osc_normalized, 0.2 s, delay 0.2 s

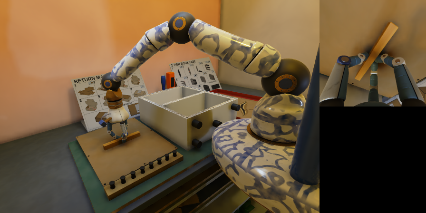R 528 321 42, -1 -1 -100, 100 -1 -1, 12, tips 0 -19 146, 8 9 142, -7 9 142. Base. Camera -130 567 434, 77 -54 -35, -60 -80 -7

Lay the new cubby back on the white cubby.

[0.003, 0.029, 0.304, 0.000, 0.000, 0.000, 1.00, 0.000, 0.000, 0.000, 0.000, 0.000, 0.000, 0.000, 0.000, 0.000, 0.000, 0.000, 0.000]
